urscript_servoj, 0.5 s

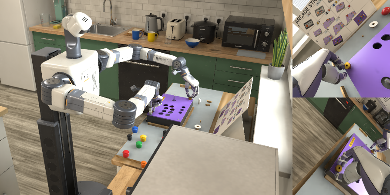R joints 82 4 -91 93 87 -52 -7, 408 195 91, 0 -1 -100, -9 100 -1, 21, tips 15 24 124, 24 60 125, 6 61 125, -10 41 66, -21 39 59. L joints 71 75 -75 88 86 -49 -3, 589 462 94, 1 1 -100, -97 25 -1, 9, tips 15 -32 125, 21 -53 124, 6 -59 126, -10 -40 66, -21 -39 59. Torso joints 702. Camera 796 -1181 897, -26 85 -45, 95 31 2
servoj([1.4388, 0.0755, -1.5886, 1.6312, 1.5141, -0.9105, -0.1264]) # right
rq_move(199) # right
set_thumb([0.015, 0.024, 0.124]) # right
set_index([0.024, 0.060, 0.125]) # right
set_middle([0.006, 0.061, 0.125]) # right
set_ring([-0.010, 0.041, 0.066]) # right
set_little([-0.021, 0.039, 0.059]) # right
servoj([1.2367, 1.3068, -1.3031, 1.5383, 1.4994, -0.8606, -0.0447]) # left
rq_move(231) # left
set_thumb([0.015, -0.032, 0.125]) # left
set_index([0.021, -0.053, 0.124]) # left
set_middle([0.006, -0.059, 0.126]) # left
set_ring([-0.010, -0.040, 0.066]) # left
set_little([-0.021, -0.039, 0.059]) # left
set_torso([0.702])

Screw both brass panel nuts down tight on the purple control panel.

servoj([1.4397, 0.0903, -1.5871, 1.6495, 1.5123, -0.9091, -0.1228]) # right
rq_move(255) # right
set_thumb([0.018, 0.057, 0.114]) # right
set_index([0.022, 0.049, 0.120]) # right
set_middle([0.005, 0.052, 0.120]) # right
set_ring([-0.010, 0.041, 0.061]) # right
set_little([-0.020, 0.040, 0.054]) # right
servoj([1.2389, 1.2932, -1.3073, 1.5671, 1.4898, -0.8671, -0.0178]) # left
rq_move(237) # left
set_thumb([0.014, -0.036, 0.124]) # left
set_index([0.024, -0.059, 0.126]) # left
set_middle([0.006, -0.057, 0.126]) # left
set_little([-0.021, -0.040, 0.059]) # left
